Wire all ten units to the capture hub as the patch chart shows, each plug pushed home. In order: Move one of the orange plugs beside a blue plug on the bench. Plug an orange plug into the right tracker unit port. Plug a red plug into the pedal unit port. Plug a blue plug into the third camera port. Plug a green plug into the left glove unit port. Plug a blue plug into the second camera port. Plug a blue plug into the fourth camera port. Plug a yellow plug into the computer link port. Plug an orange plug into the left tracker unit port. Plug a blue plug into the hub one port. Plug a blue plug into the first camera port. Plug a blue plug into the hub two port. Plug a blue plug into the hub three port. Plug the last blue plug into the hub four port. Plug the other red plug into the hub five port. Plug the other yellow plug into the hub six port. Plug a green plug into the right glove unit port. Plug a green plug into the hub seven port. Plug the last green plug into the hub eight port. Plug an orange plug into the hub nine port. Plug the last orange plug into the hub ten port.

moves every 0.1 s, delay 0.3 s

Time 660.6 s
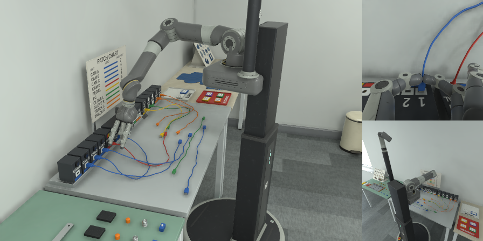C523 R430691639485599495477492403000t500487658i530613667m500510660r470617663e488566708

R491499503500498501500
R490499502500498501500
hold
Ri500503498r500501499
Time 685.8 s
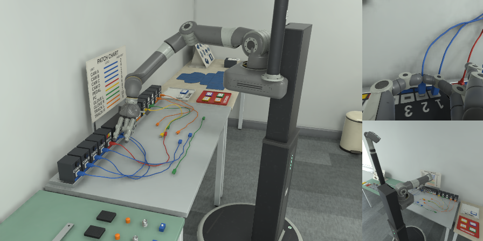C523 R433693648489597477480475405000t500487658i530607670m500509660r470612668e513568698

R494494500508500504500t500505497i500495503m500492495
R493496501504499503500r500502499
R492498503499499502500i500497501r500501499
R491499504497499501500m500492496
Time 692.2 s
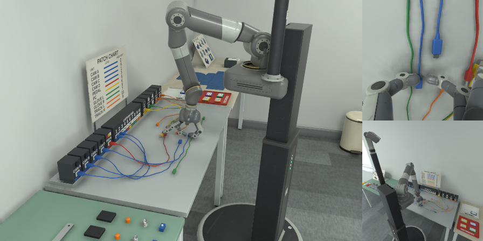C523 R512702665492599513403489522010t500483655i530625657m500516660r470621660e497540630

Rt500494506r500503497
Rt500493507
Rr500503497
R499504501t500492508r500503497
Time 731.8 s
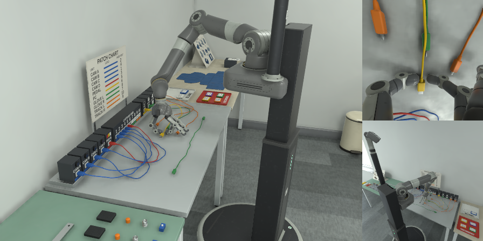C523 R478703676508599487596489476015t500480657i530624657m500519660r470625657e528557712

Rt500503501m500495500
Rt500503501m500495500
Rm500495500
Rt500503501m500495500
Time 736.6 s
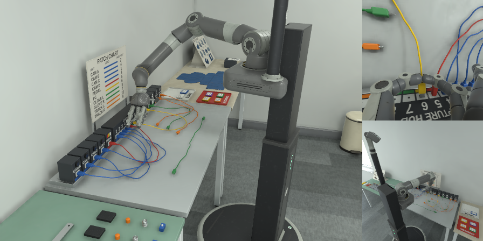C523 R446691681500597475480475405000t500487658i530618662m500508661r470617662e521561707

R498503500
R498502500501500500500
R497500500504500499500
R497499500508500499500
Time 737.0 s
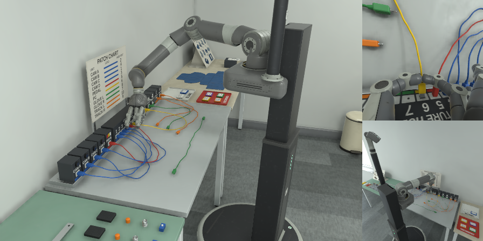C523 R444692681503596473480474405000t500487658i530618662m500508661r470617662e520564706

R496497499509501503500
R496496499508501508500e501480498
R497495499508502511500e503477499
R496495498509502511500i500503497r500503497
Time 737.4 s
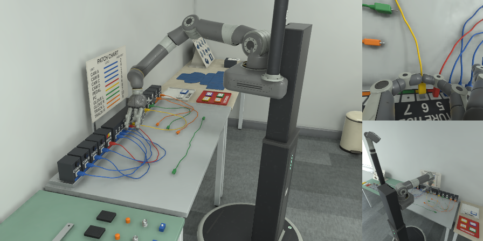C523 R443692681502598482480483404000t500487658i530618662m500508661r470617662e517560702

R494496496508500510500
R493498498501499508500i500502498r500502498
R494500501493499505500i500500501r500500501
R494500503490499503500t500503498i500499501
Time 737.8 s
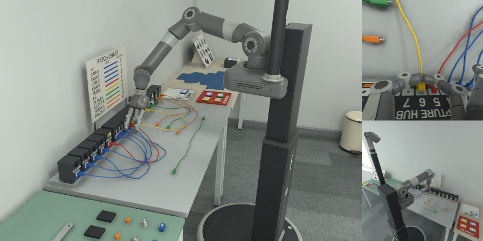C523 R442691680486599494480491402000t500486659i530619660m500508661r470619660e517550699

R493500503491499503500i500500501r500500501
R491499502
R490498502
R490498501499500501500i500505496r500505496
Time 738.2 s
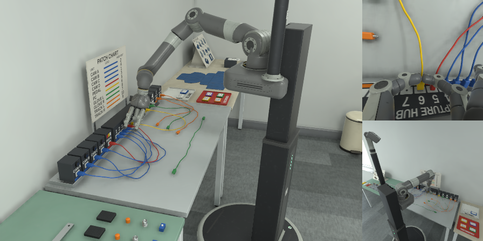C523 R441691680482597483481479404000t500485659i530620661m500508661r470620661e523555707

R492499501t500502499i500504496
hold
R493499502i500502498r500502498
Ri500502498r500502498
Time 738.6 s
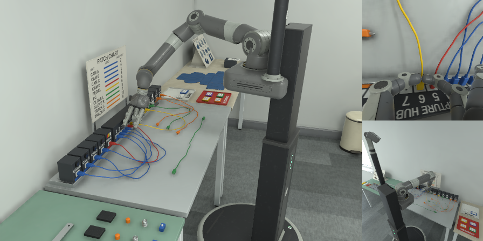C523 R440691681481596481481478404000t500485659i530625657m500508661r470624657e523557708

Ri500502498
Rm500497498
R497499501t500501500i500502499m500499500r500501499
R500500500t500499500i500502498m500501500r500500501
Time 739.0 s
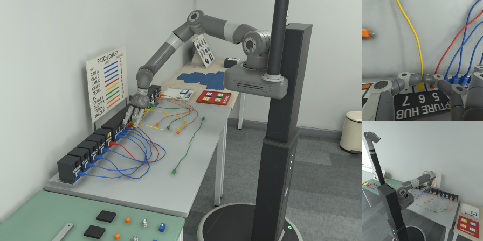C523 R440691681481596481481478404000t500485659i530621660m500508660r470625657e523557708

R501501500500499500500t500498500m500502500
Rt500496500m500504500
Rt500495500m500505500r500501499
R501498501t500491501i500502499m500509500
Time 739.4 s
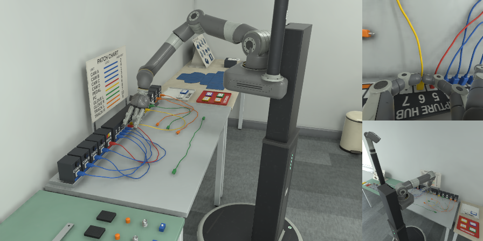C523 R440691680481596481482478404001t500484659i530622660m500509660r470624657e524556709

R507488502500502500500t500492500i500502498
R515476505501506500500t500498499
R531477513501514499500t500502499i500501499
R547485522501523498500i500505496
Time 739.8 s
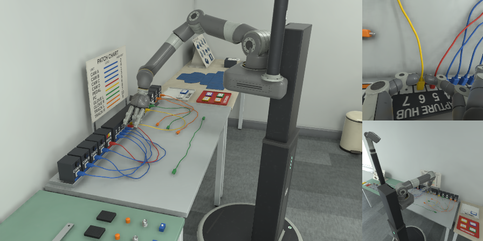C523 R442689681481596481481478404017t500477659i530623658m500517660r470625657e525554709

R555490527502527498500
R556490527502527498500i500503497
R556492526502527497500t500501500
R556496527502528496500
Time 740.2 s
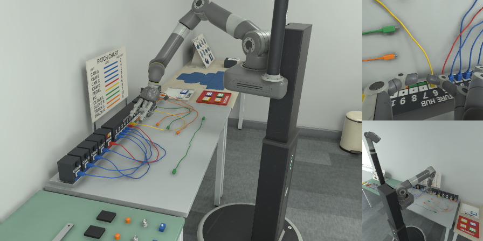C523 R460681690477597490452480415017t500478658i530624658m500519661r470625657e531533707

R555499527501528496500
R555502527501528497500
R556505528501528496500
R555506527501528496500
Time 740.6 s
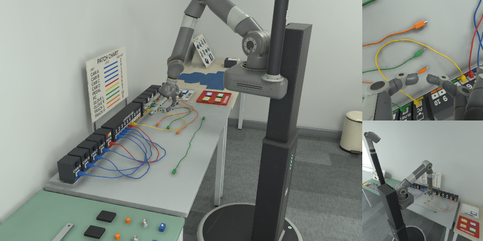C523 R485679702480598501420484442017t500479658i530625657m500519661r470625657e531518695

R555507527500527496500
R555509527500527496500
R552510525500525497500
R545509522500522497500
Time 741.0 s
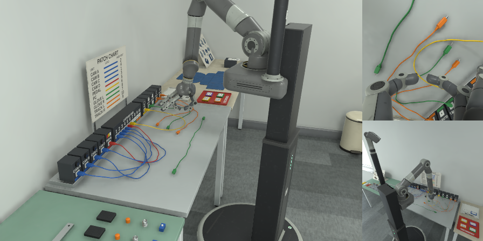C523 R510682715487599509402488482017t500479658i530625657m500519661r470625657e530517693

R536508517500518497500
R527506513500514498500
R519504509500509499500
R512503506499506499500
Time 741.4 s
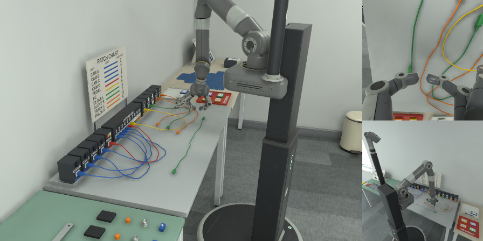C523 R530686725494599512402492517017t500479658i530625657m500519661r470625657e534520700

R506502503
R502500501500501500500
hold
hold
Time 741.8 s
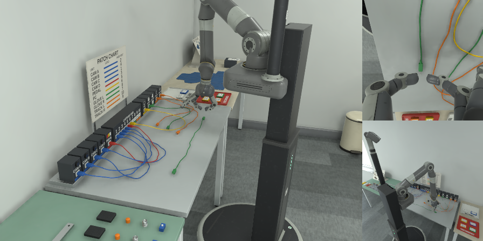C523 R536687729497599511404494527017t500479658i530625657m500519661r470625657e538521704

hold
R499510496
R497520491
R496527490501500499500
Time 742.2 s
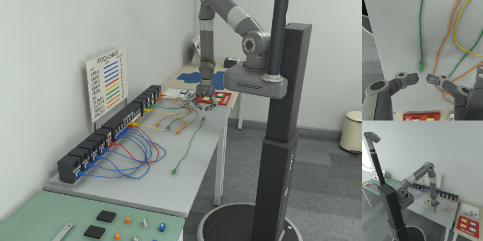C523 R536687728497599512404493528017t500479658i530625657m500519661r470625657e538521704

R496528492
R499523496
R501515499
R501508502e495509500
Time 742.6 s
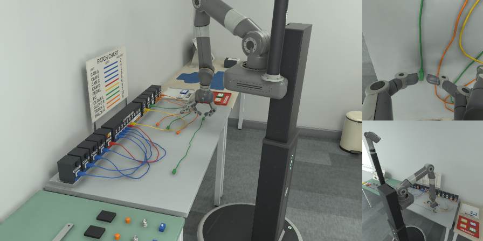C523 R535698725497599512404494528017t500479658i530625657m500519661r470625657e528532703

R500504502e497505500
R500503501e499503501
Re500502501
R500501500
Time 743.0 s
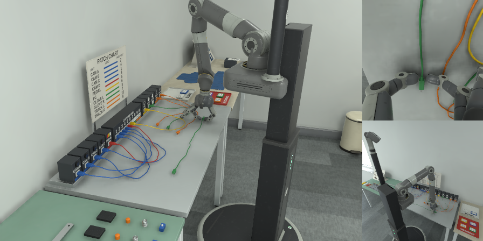C523 R535703725497599512404494528017t500479658i530625657m500519661r470625657e525537703

hold
hold
Rt500504501m500494500
hold
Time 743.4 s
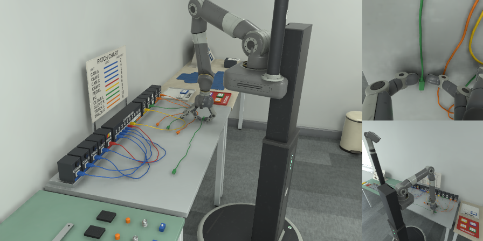C523 R535703725497599512404494528016t500479657i530625657m500519661r470625657e525537703

Rt500504500
Rt500504500m500494499
Rm500494499
Rt500499500m500499499
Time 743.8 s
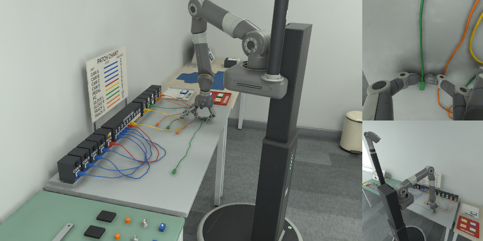C523 R535703725497599512404494528008t500483658i530625657m500513661r470625657e525537703

Rt500501499i500498502m500496498r500498502
Rt500504498i500493506m500493496r500493506
Rt500505498m500491496
Ri500492506r500493506
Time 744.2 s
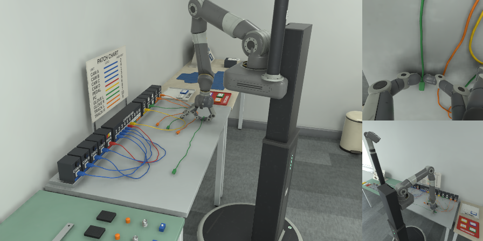C523 R535703725497599512404494527005t500483658i530624657m500511660r470625657e525537703

R500494500t500502499i500492506m500497499r500492506
R500482501i500492506r500492506
R504474512501496500500i500492505
R510473531502490500500i500494504r500496503
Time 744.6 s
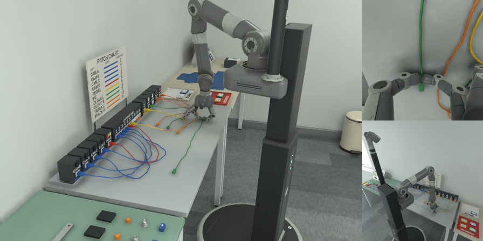C523 R535702725497599512404494527000t500485657i530615665m500508659r470616664e525536703

R515478548503486499500i500495503
R518484558504483500500t500503499i500495503m500496498r500498501
R517488555503483500500
R515491545503486500500t500503499i500495502m500495498r500498501
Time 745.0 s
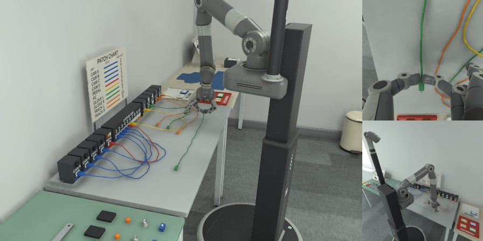C523 R539691738496599515401494514000t500485657i530607670m500508659r470610669e537526707

R513492540503489501500t500504498i500495502m500494497r500495503
R511493537503489501500i500495502m500493496r500494503
R512493537503489501500t500505498i500496502r500494503
R511493537503489502500i500496502r500495503e556508513
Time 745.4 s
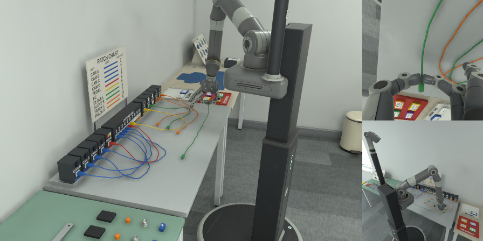C523 R545687759492598518401494491000t500485657i530601673m500508660r470607670e561525719

R509493536503488502500r500494503e552512510
R498493533502483502500i500498501e554520510
R489493531501479502500
R478493524500477501500i500499501r500497501
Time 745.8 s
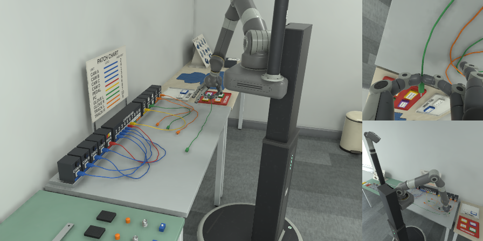C523 R549684776487597521404493473000t500486657i530596675m500508660r470600674e586529726

R459495503498476500500
R443498485497476499500
R439500478496477498500
R440501477496478498500
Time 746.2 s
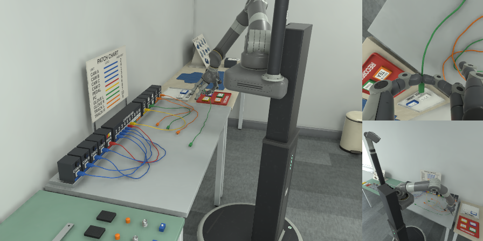C523 R539681784480597514419492442000t500486657i530595676m500508660r470595676e601540730

R441500477496479498500
R440500476497479497500
R440501476497479497500
R441503480497480497500e454524499
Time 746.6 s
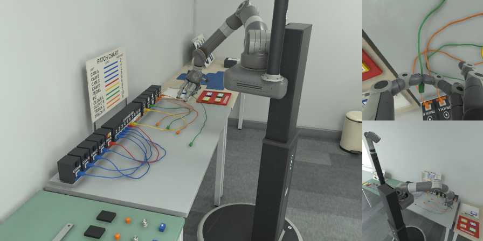C523 R512681774481598501443490418000t500486657i530595676m500508660r470594676e587547732

R443508488498484497500e451530496
R449513495499489498500e453532493
R460515501500495499500e463530492
R474513504501499500500
